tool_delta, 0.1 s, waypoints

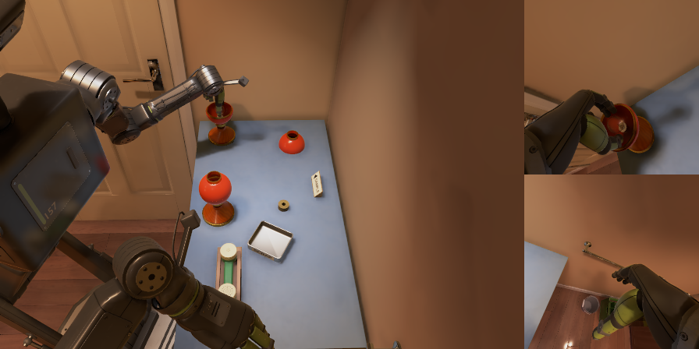R -44 666 241, 0 100 0, 96 0 -29, 96, tips 15 -12 123, 21 106 124, 4 106 125, -13 107 122, -28 104 102. L -141 912 1113, 0 100 1, 7 1 -100, 41, tips 14 -19 124, 24 -75 125, 6 -75 125, -10 -40 65, -22 -40 57. Base. Camera 1054, 1 75 66, 100 -1 0

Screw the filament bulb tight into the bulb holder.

R500500500500500500500 L500500501500499479499t500499500i500501500m501499500r500500502l500500502 B500500500
